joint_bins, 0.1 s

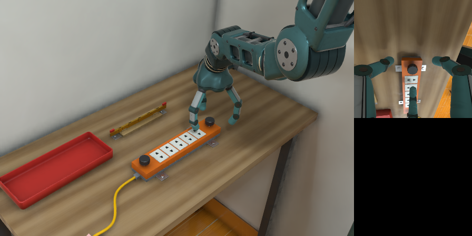R joints 18 4 70 -6 -40 -169, 406 -113 57, -10 4 -99, -90 42 10, 95, tips 0 -56 153, 48 28 153, -48 28 153. Torso joints 845. Base. Camera -174 577 733, 57 -56 -61, -67 -74 5

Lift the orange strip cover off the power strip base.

127 127 135 128 122 128 164 128 128 128 128 128 128 128 128 128 128 128 128 128
